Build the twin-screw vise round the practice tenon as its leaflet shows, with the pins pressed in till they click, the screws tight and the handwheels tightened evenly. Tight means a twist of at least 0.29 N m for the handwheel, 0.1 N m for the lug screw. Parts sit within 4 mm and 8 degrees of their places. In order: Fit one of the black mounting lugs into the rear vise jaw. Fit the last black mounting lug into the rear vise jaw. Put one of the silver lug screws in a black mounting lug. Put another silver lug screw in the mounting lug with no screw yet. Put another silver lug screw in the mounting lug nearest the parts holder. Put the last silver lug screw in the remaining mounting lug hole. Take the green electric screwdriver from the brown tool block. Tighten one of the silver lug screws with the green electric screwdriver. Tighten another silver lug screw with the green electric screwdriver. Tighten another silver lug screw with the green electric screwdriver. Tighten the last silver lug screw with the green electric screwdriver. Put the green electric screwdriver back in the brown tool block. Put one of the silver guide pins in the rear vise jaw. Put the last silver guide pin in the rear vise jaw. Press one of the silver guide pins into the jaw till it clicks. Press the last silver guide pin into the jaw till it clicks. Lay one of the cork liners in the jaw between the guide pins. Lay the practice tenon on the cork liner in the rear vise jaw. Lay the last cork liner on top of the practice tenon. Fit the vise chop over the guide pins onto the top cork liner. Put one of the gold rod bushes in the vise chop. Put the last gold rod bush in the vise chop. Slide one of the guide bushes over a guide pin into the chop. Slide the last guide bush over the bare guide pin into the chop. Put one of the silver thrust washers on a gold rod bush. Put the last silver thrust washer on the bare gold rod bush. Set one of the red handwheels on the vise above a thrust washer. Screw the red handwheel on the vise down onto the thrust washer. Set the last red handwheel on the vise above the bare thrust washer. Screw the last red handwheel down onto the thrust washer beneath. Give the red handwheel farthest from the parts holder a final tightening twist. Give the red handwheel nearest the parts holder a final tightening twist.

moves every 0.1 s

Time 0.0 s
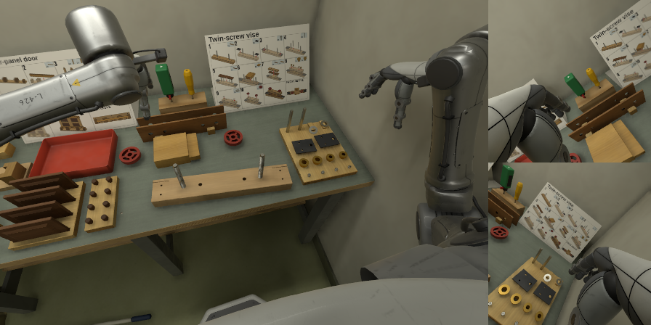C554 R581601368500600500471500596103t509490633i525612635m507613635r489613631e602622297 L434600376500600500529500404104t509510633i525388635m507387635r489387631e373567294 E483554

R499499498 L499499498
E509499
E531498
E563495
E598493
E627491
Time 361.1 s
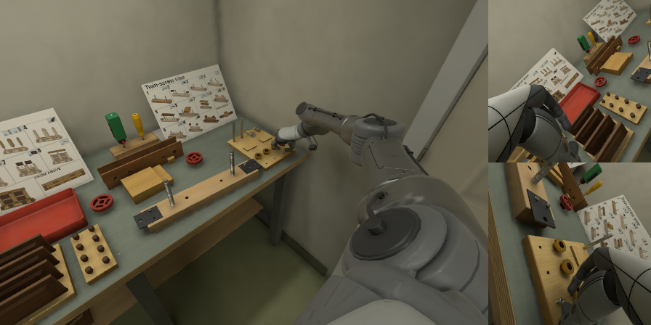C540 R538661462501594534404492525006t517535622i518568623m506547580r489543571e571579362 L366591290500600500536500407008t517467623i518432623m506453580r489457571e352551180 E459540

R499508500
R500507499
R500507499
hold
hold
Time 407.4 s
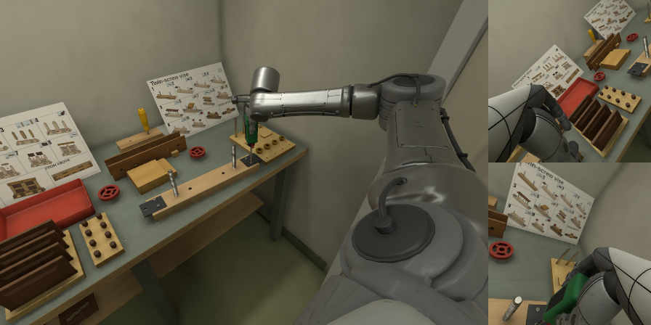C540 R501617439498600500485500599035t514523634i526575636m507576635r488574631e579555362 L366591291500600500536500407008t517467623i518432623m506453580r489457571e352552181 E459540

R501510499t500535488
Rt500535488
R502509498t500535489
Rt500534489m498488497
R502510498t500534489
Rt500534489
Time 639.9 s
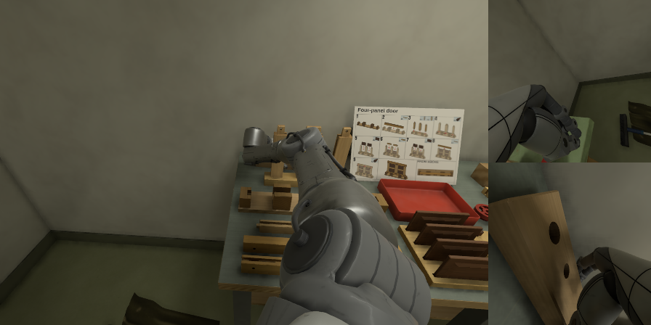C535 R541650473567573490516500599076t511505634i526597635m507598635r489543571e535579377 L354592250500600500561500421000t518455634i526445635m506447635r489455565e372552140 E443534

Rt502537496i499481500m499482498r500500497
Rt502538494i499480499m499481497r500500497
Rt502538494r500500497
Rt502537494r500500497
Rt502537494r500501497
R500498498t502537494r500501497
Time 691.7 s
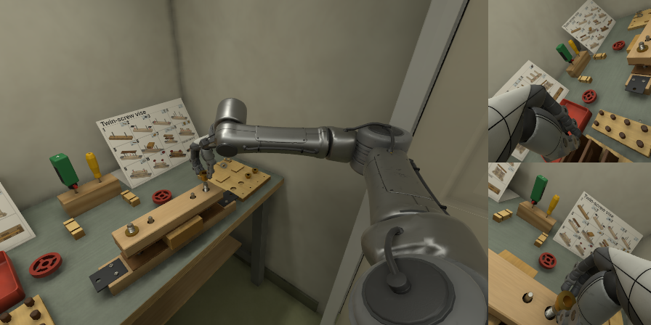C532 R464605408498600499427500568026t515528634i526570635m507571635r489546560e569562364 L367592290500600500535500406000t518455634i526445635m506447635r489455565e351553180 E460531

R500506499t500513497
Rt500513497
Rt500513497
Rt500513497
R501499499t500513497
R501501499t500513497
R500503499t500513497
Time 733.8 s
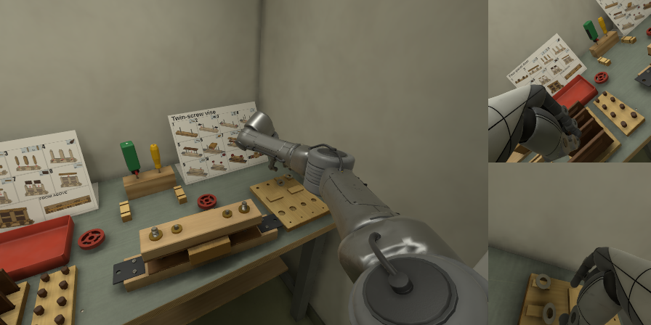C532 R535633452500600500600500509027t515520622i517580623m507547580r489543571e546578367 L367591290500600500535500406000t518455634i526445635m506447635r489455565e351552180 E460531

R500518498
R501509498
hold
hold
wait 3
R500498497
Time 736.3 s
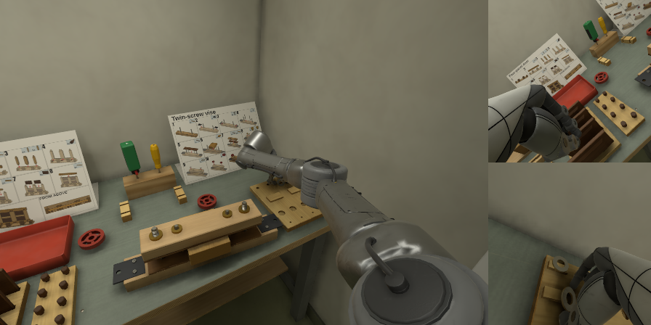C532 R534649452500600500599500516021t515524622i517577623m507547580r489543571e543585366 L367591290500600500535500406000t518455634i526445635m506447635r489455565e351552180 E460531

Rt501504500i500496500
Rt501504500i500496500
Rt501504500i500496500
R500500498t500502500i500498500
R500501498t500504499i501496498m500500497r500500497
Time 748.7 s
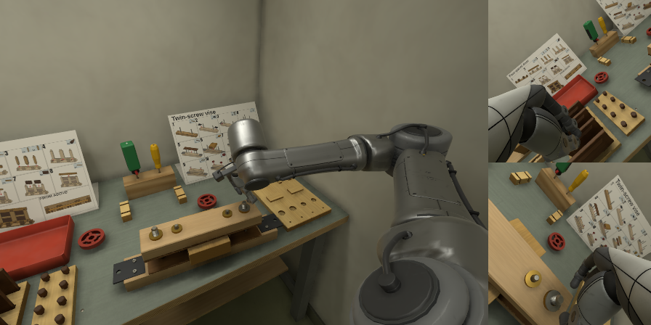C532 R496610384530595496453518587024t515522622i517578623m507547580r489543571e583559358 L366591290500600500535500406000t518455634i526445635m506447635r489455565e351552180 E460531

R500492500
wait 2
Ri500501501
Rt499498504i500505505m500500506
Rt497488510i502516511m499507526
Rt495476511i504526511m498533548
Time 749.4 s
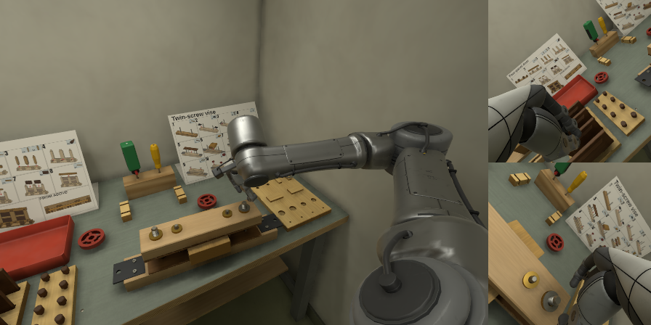C532 R496609385530595496453518587031t514519627i517586629m505547589r489543571e583558358 L366591290500600500535500406000t518455634i526445635m506447635r489455565e351552180 E460531

Rt495473506i506523506m501560546
Ri504512501m503560529
Rm500532507
Rm500514500
Rt500497500i501500500
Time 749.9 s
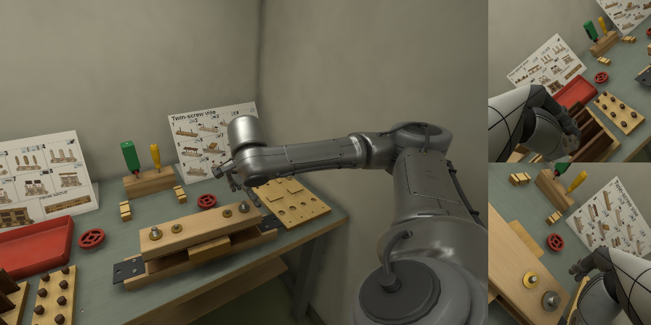C532 R496609385530595496453518587101t509492633i525612635m507608636r489543571e583558358 L366591290500600500535500406000t518455634i526445635m506447635r489455565e351552180 E460531

Rt500499500m499500500
R501494499t501507501i501497501m500493500
R501486499t502511501i500493501m500489500
R502478502500501500500t502513500i500490500m500489500
R504473506500503501500t502510500i500490500m500489500e500485500
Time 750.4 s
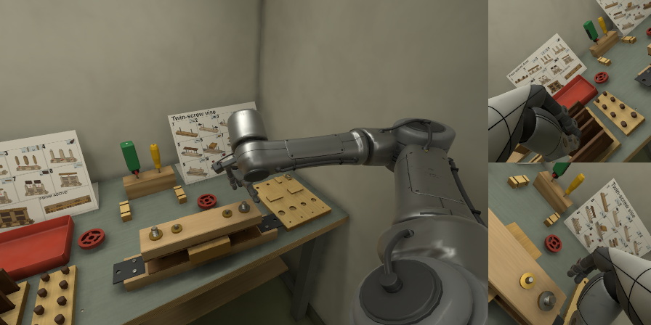C532 R497605385530595496454518587085t510501634i525604636m507601636r489543571e583556358 L366591290500600500535500406000t518455634i526445635m506447635r489455565e351552180 E460531

R511479517501507502500t502510500i500492499m500489500e505485497
R519490531502513503500t502509500i500491500m500489500
R526500540502517504500t502511500i500490500m500489500
R528503544502518505500t502511500i500489500m500489500
R528505544503518505500t502510500i500489500m500495500
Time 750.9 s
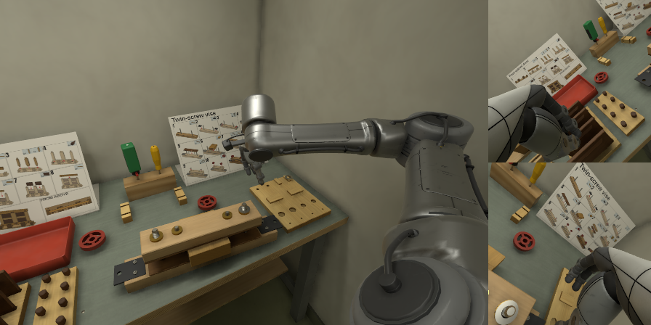C532 R506602401523597491473515595053t513517634i525589636m506584636r489543571e587552355 L366593290500600500535500406000t518455634i526445635m506447635r489455565e351553180 E460531

R528507544504518504500t500503500i500489500m500495500
R528510544505518503500t500502500i500495500m500496500
R527512543505518503500t500502500i500495500
R527514543505518504500i500498499m500498499
R527515543505519504500t500507499i500496499m500497499r500500497
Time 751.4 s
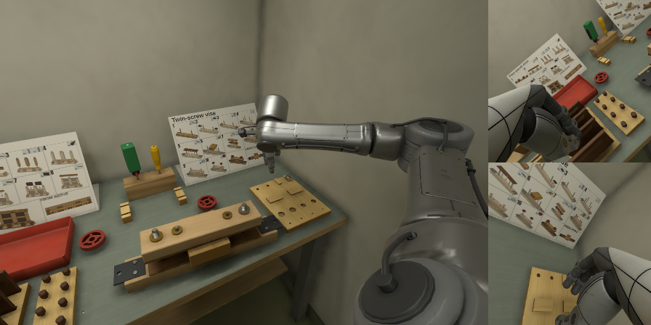C532 R519607423513599491504508600039t514523634i525578635m506578635r489543571e588556355 L366593290500600500535500406000t518455634i526445635m506447635r489455565e351553180 E460531

R528515543505519503500t500501500i500499500m501500500r500500501e491514505
R527515543505518503500t500502500i500498500m500499500r500500501
R526515543505518503500t500498501i500501501m500502501
R526516542505518503500i500501500m500501500
R526515542505518503500
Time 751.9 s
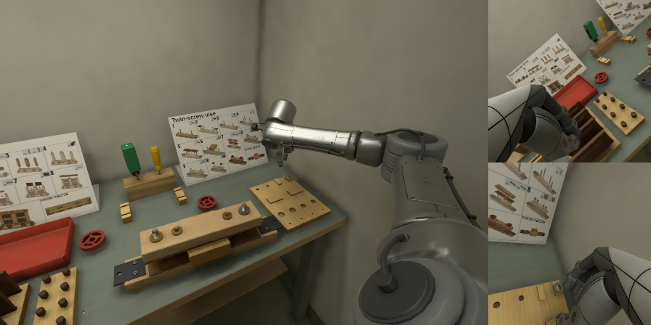C532 R532616446505600494535504594036t514524634i525577636m507577635r489543571e582564358 L366593290500600500535500406000t518455634i526445635m506447635r489455565e351553180 E460531

R526515541505518503500
R521519534505516502500
R515524525504511501500
R508527514503506500500
R504527505503503500500
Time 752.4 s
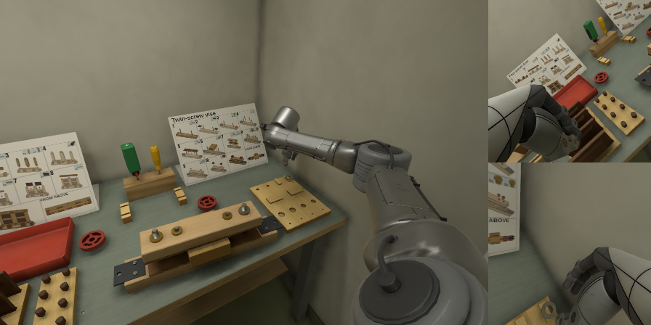C532 R541627462500600498556501583037t514524634i525578635m507578635r489543571e571573362 L367593290500600500535500406000t518455634i526445635m506447635r489455565e351553180 E460531

R501524500e494512501
R500519499
R500511499
hold
R500500498
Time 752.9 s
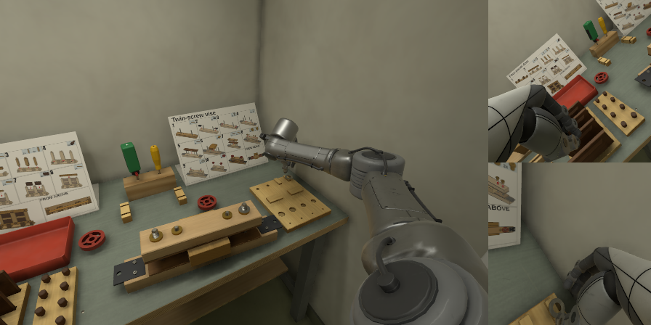C532 R542635463500600500556500583037t514524634i525578635m507578635r489543571e570576362 L366593290500600500535500406000t518455634i526445635m506447635r489455565e351553180 E460531

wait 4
R499498498
hold
hold
hold
R502504499t499497499i500503500m500503500
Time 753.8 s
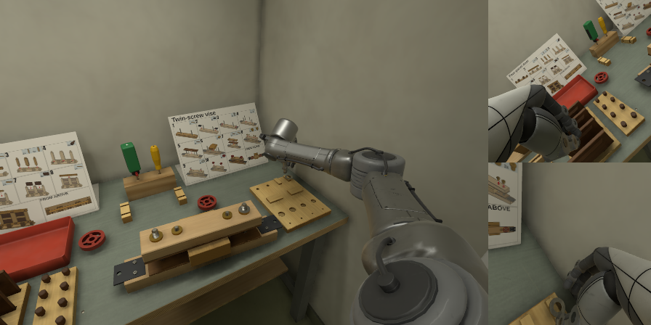C532 R542635463500600500556500583037t514524634i525578635m507578635r489543571e570576362 L367593290500600500535500406000t518455634i526445635m506447635r489455565e351553180 E460531

R504510499m500504500
R505515499t499497500i500503500m500503500
R504516500
R502516499
R501514499
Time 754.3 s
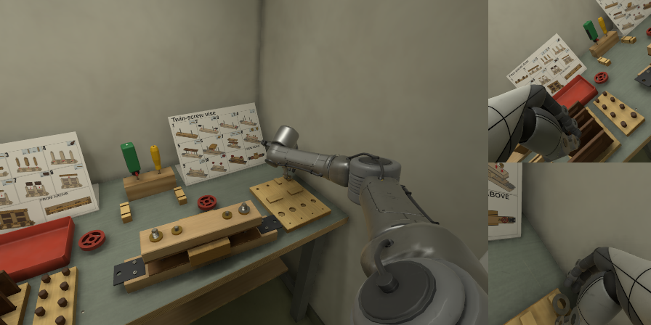C532 R543642463500600500556500583044t514520634i525581635m507581635r489543571e569580361 L366593290500600500535500406000t518455634i526445635m506447635r489455565e351553180 E460531

R501513498
R501511498
hold
R500500499
hold
hold
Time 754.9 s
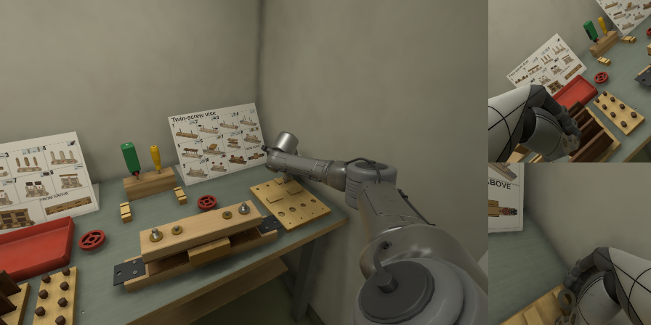C532 R544647463500600500556500583044t514520634i525581635m507581635r489543571e568583361 L366593290500600500535500406000t518455634i526445635m506447635r489455565e351553180 E460531

Rt501505500i500497500m500497500
Rt501506500i500493500m500493500
Rt501506500i500490500m500490500
Rt501505500i500495500m500495500
Rt501505500i500495500m500495500
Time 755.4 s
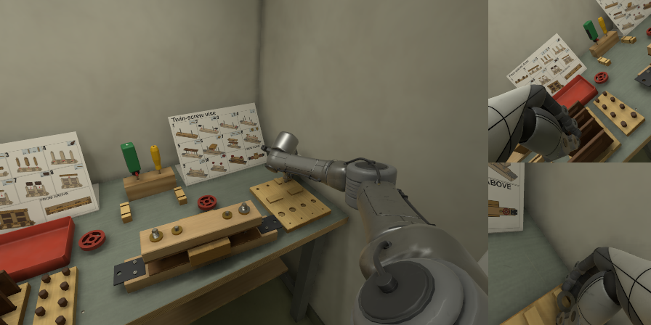C532 R543647463500600500556500583030t514526634i525573635m507573635r489543571e568583361 L366593290500600500535500406000t518455634i526445635m506447635r489455565e351553180 E460531

Rt501505500
Rt500502499i500499500m500499500
Rt501507498i500498499m500498499r500500498
Rt501508498i499497499r500500497
Rt500506499m500497499r500500497
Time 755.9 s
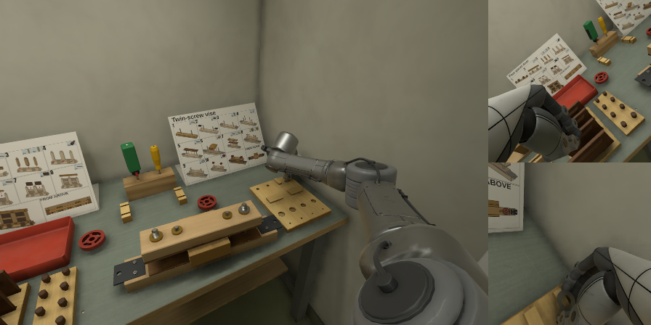C532 R543647463500600500556500583028t515528634i525572635m507572635r489543569e568583361 L366593290500600500535500406000t518455634i526445635m506447635r489455565e351553180 E460531

Rt500505499r500500497
Rt500505499r500500497
Rt500505499r500501497
R500495499
R500488499
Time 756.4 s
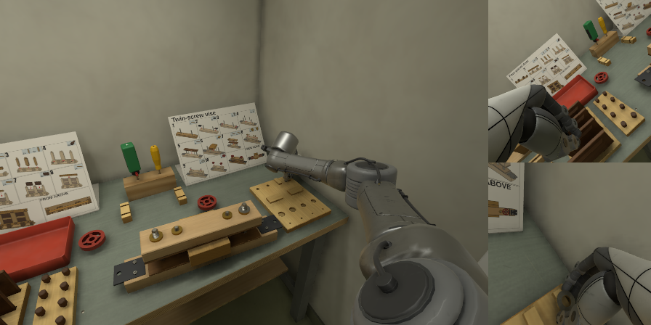C532 R543646463500600500556500583028t515528634i525572635m507571635r489544565e568582361 L366593290500600500535500406000t518455634i526445635m506447635r489455565e351553180 E460531

R500479499
R500472498
R499464497e504481503
R498455497
R494452492500497500500
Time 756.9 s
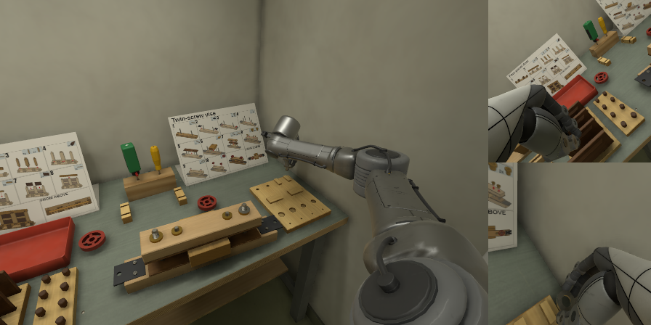C532 R543630463500600501556499583028t515528634i525572635m507571635r489544565e572575361 L366593290500600500535500406000t518455634i526445635m506447635r489455565e351553180 E460531

R486458484499492500500t500506499i500496499r500501499
R478468476499487500500t500507499m500496499r500501498
R472478470499483500500t500507499
R468485467499481500500t500508499
R465488465499480500500t500508499r500500499e514487494
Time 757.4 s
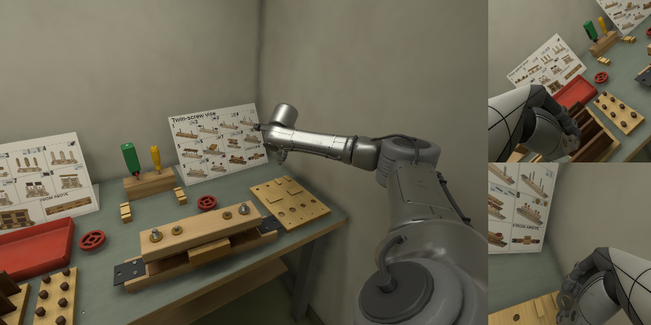C532 R530617450501600501533499594027t515528634i526572635m507571635r489545563e581566358 L366593290500600500535500406000t518455634i526445635m506447635r489455565e351553180 E460531

R464489464499480501500t500508498
R465488463499480501500t500508498
R465488463499480501500t500507498
R465489464499480501500t500507498
R464489464499479501500t500507499
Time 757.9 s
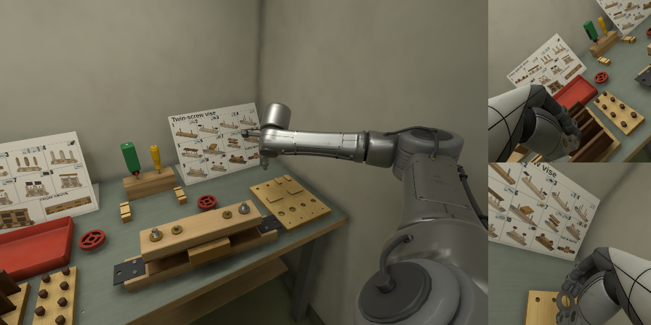C532 R512611432500600501499499600027t515528634i526572635m507571635r489545562e587560355 L366592290500600500535500406000t518455634i526445635m506447635r489455565e351553180 E460531

R464488464499479500500t500507499
R464488464499480500500t500507499
R465488464499480501500t500508498
R465489463499480501500t500508498e495496504
R465489464500480501500t500508498
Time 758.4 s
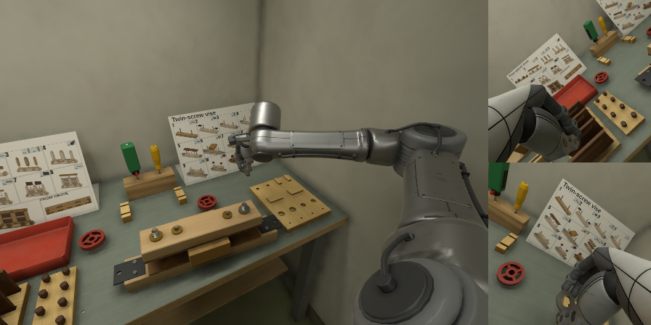C532 R495606414501600500464500593027t515528634i526572635m507571635r489545562e587558356 L366592290500600500535500406000t518455634i526445635m506447635r489455565e351553180 E460531

R464489464500480501500t500507499
R464490464499480500500t500507499
R464491464499480500500t500507499
R465494464499479501500t500508498
R465496464499480501500t500508498
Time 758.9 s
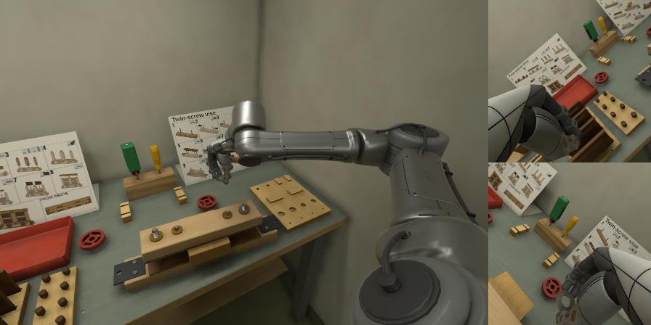C532 R477602396500600500434500575027t515528634i526572635m507571635r489545562e582559359 L366593290500600500535500406000t518455634i526445635m506447635r489455565e351553180 E460531

R465497464499480501500t500507498
R465498464500480500500t500506499
R465499464500480500500t500507499
R465499464500480501500t500506499
R466499464499480501500t500507499
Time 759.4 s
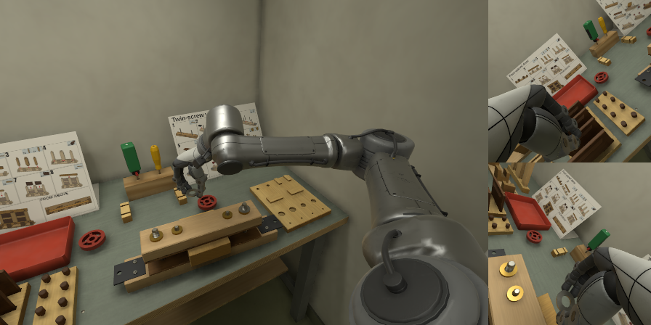C532 R459602378500600500412500548027t515527634i526571635m507571635r489545562e570564364 L367593290500600500535500406000t518455634i526445635m506447635r489455565e351553180 E460531

R466499464499480500500t500508498e469507510
R466498465500481500500t500508498e467505510
R467498466500482501500t500508498
R471499469499483501500t500507499
R477502475499486501500t500507499
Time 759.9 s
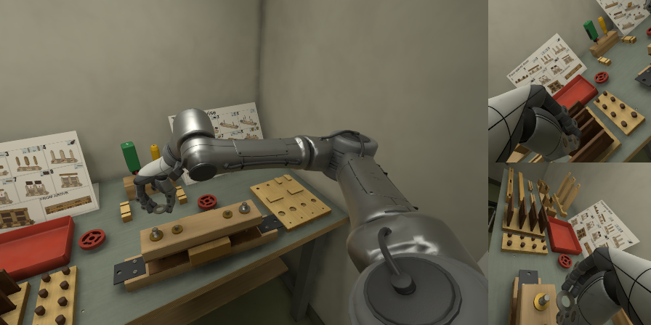C532 R442601362500600500402500518027t515527634i526571635m507571635r489545562e555567368 L367592290500600500535500406000t518455634i526445635m506447635r489455565e351553180 E460531

R485508483500491500500t500506499
R492512490500495500500t499505499i500498500m499498499
R497514496t499505499r500500501
R500511499t499505499
R501505499500500501500t499505499r500500502
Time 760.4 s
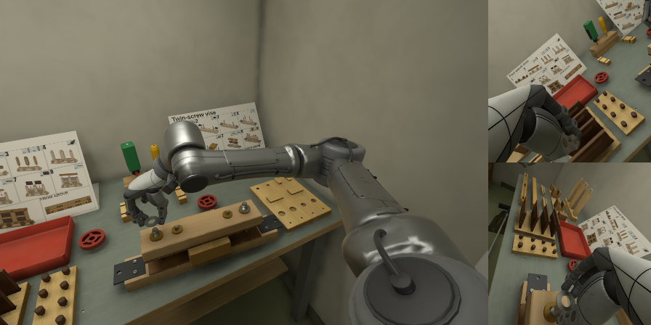C532 R439607358501600500401501511028t515527634i526572636m506571635r489545563e550572368 L367592290500600500535500406000t518455634i526445635m506447635r489455565e351553180 E460531

Rt499505499
Rt499505499i499497499
R501499500t499505499
Rt499505499
Rt499505499
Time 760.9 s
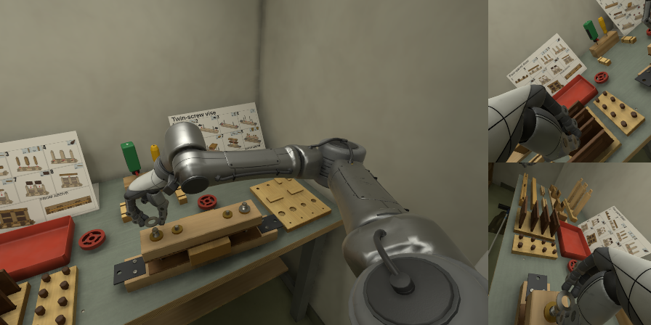C532 R439607358500600500401500511028t515527634i525572635m506571635r489545564e550572368 L367592290500600500535500406000t518455634i526445635m506447635r489455565e351553180 E460531

R502500501t499505499
Rt499505499
Rt499505499
Rt499505499
Rt499505499
R501500499t499505499
R501505500t499505499
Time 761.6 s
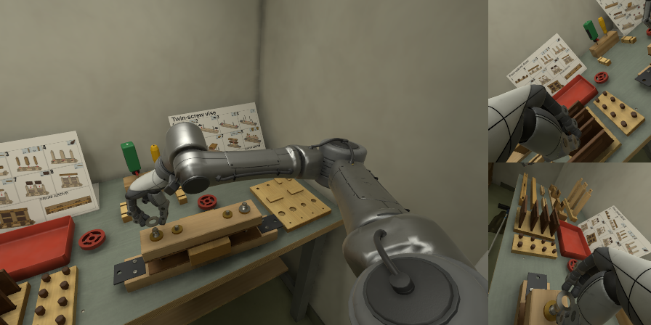C532 R439607359500600500401500511028t515527634i525572635m506571635r489545564e551572368 L367592290500600500535500406000t518455634i526445635m506447635r489455565e351553180 E460531

R500511501500501500500t499505499
R500513501t499505499
R501511500t499505499
R501507499t499505499
Rt499505499
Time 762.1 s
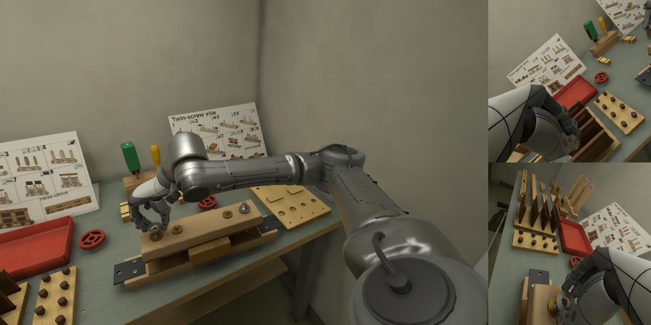C532 R439613359500600500401500512028t515527634i525572635m506571635r489545564e551575368 L367592290500600500535500406000t518455634i526445635m506447635r489455565e351553180 E460531

Rt499505499
Rt499505499
Rt499505499
Rt499505499
R501500499t499505499m501498499
R501502499t499505499
R501505499t499505499
R501506500t499505499
R501506500t499505499
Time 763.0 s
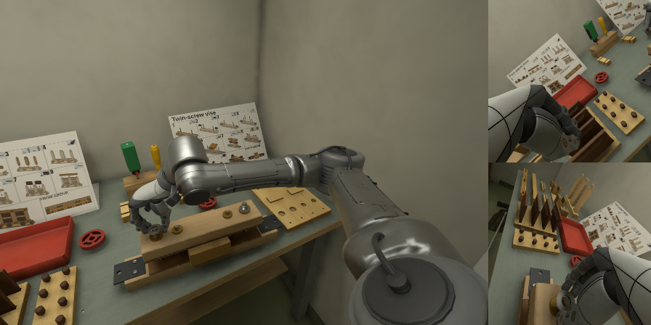C532 R439615359500600500401500512028t515527634i525572635m507571635r489545564e551577367 L367592290500600500535500406000t518455634i526445635m506447635r489455565e351553180 E460531

R501505499t499505499
R501505499t499505499
R501505499t499505499
R501505499501500500500t499505499
R501504499t499505499
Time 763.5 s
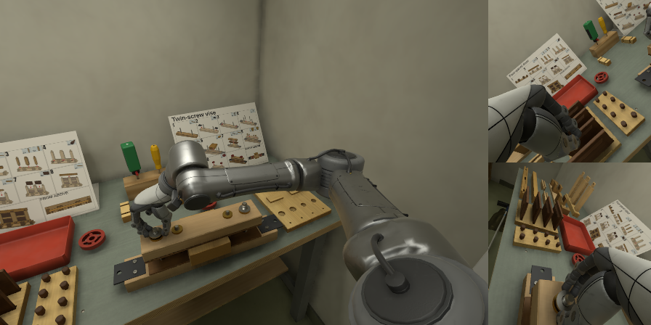C532 R439618359500600500401500512028t515527634i525572635m507571635r489545564e551579367 L367592290500600500535500406000t518455634i526445635m506447635r489455565e351553180 E460531

Rt499505499
Rt499505499
Rt499505499
Rt499505499
Rt498505499
Rt498505499
Rt498505499
Rt498505499
Rt498505499
Rt498505499
Rt498505499
Rt499504500i500498500m500498500
Rt500501500i500499500m500499500
Rt500499500i500501500m500501500
